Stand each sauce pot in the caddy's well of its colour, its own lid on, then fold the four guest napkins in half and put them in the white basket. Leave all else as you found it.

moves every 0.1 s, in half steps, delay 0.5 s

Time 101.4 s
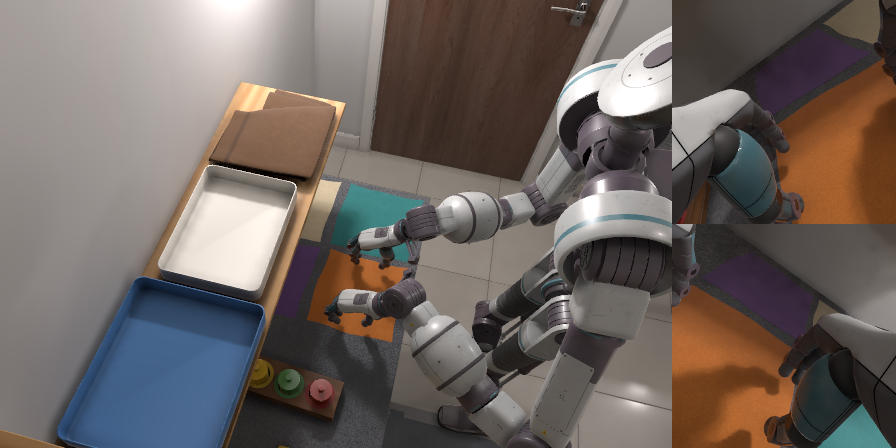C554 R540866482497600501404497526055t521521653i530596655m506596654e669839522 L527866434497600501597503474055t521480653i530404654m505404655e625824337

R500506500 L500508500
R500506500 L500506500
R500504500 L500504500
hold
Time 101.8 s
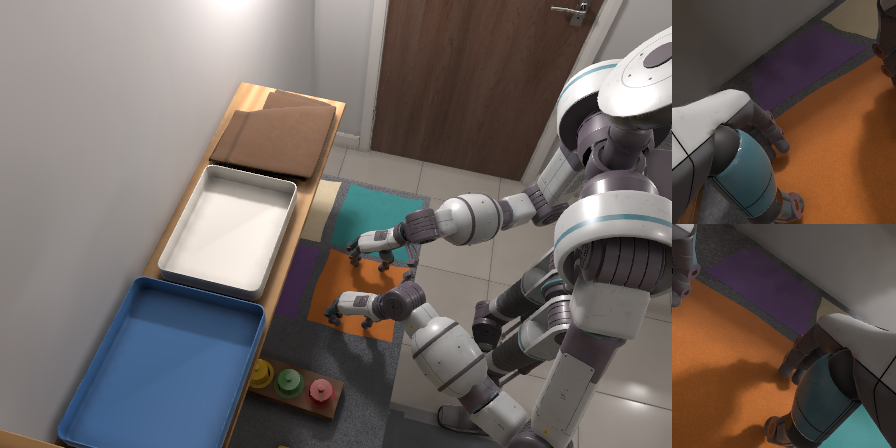C554 R540869482497600501404497526055t521521653i530596655m506596654e670839522 L527869435497600501597503474055t521480653i530404654m505404655e626824338

hold
R500504500t500503500i500497500m500497500 L500502500t500497500i500503500m500504500
Rt500504500i500495500m500495500 Lt500495500i500505500m500505500
Lm500505500
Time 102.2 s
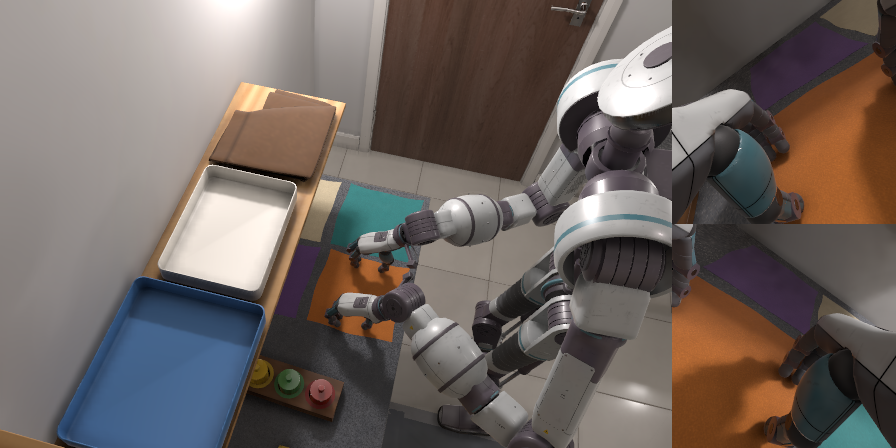C554 R540871482497600501404497526055t521521653i530596655m506596654e671839522 L527871435497600501597503474055t521480653i530404654m505404655e626824338

Ri500495500m500495500 Li500504500m500505500
Rt500504500i500495500m500495500 Lt500496500i500504500m500505500
Ri500495500m500495500 Lt500496500i500504500m500505500
Ri500495500m500495500 Lt500495500i500504500m500505500
Rt500505500i500495500m500495500 Lt500495500i500504500m500505500
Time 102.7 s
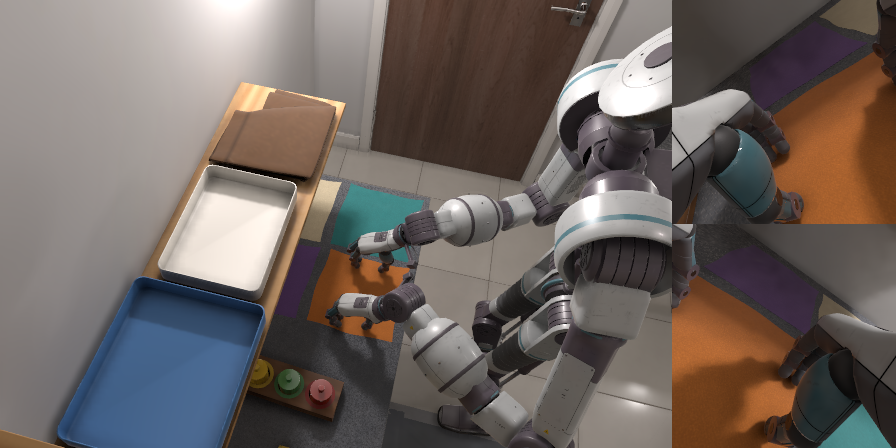C554 R540871482497600501404497526051t521522653i530593655m506593654e670839522 L527871435497600501597503474051t521479653i530407654m505408655e626824338

Ri500495500m500495500 Lt500495500i500504500m500505500
Rt500506500i500495500m500495500 Lt500495500i500504500m500505500
Rt500506500i500495500m500495500 Lt500494500i500504500m500505500
Rt500507500i500495500m500495500 Lt500494500i500504500m500506500
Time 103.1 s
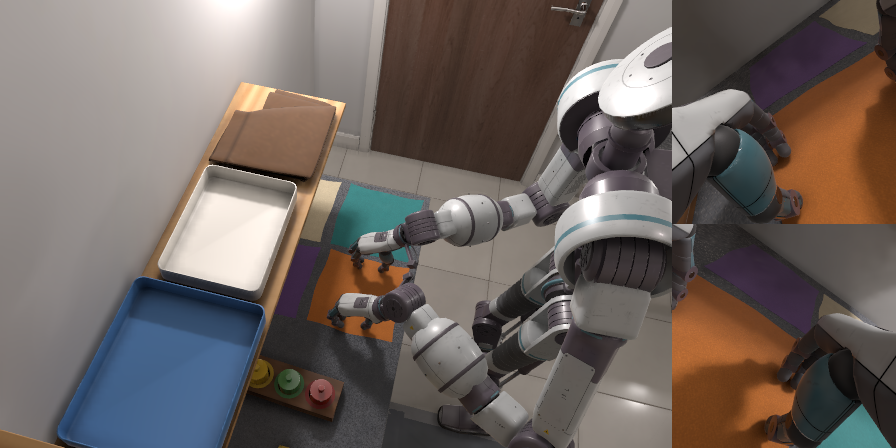C554 R541871482498600501404497526044t521522653i529587655m506587654e670839522 L527871435497600501597503474043t521476653i530412654m506414655e626824338

Rt500502500i500495500m500495500 L498504500t500493500i500504501m500506500
Ri500495500m500495500 Lt500493500i500504501m500506500
Ri500495500m500495500 Lt500493500i500505500m500506500
Ri500495500m500495500 Lt500492499i500508499m500506499
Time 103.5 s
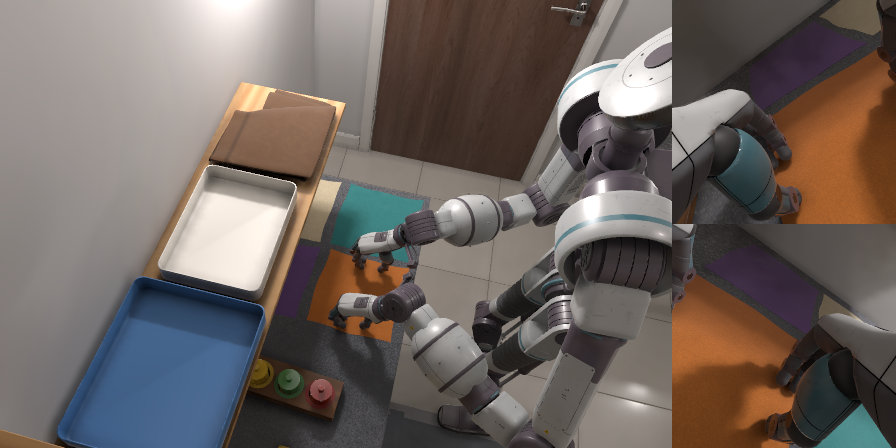C554 R541871482498600501404497526037t521524653i529581655m506581654e670839522 L527871435497600501597503474034t521472654i530417654m506420655e626824338

Ri500495500m500495500 Lt500492499i500507499m500506499
Ri500494500m500495500 Lt500492499i500506500m500505500
Ri500494500m500495500 Li500505500m500504500
Ri500494500m500495500 Lt500494500i500505500m500505500
